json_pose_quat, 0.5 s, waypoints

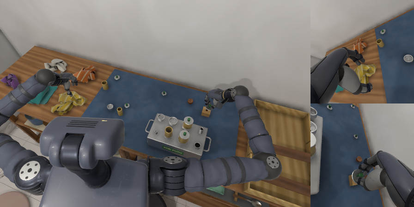R 491 -467 193, 0 -1 -100, 81 59 0, 5, tips 15 36 124, 24 56 125, 6 56 125, -10 42 57, -22 41 51. L 552 278 270, 0 1 -100, -100 1 0, 59, tips 15 -9 124, 24 -84 125, 6 -84 125, -10 -40 66, -21 -39 59. Base. Camera -105 -173 1029, 59 1 -81, 0 -100 -1
{"right": {"position": [0.491, -0.467, 0.193], "rotation": [0.003, 0.453, 0.891, -0.004], "gripper": 0.005, "thumb": [0.015, 0.036, 0.124], "index": [0.024, 0.056, 0.125], "middle": [0.006, 0.056, 0.125], "ring": [-0.010, 0.042, 0.057], "little": [-0.022, 0.041, 0.051]}, "left": {"position": [0.552, 0.278, 0.270], "rotation": [0.002, -0.705, 0.709, 0.003], "gripper": 0.059, "thumb": [0.015, -0.009, 0.124], "index": [0.024, -0.084, 0.125], "middle": [0.006, -0.084, 0.125], "ring": [-0.010, -0.040, 0.066], "little": [-0.021, -0.039, 0.059]}, "base": [0.000, 0.000, 0.000]}

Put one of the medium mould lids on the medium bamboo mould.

{"right": {"position": [0.442, -0.385, 0.242], "rotation": [-0.001, 0.287, 0.958, 0.000], "gripper": 0.000, "thumb": [0.016, 0.046, 0.121], "index": [0.022, 0.049, 0.123], "middle": [0.006, 0.052, 0.123], "ring": [-0.010, 0.044, 0.055], "little": [-0.021, 0.042, 0.050]}, "left": {"gripper": 0.060}}
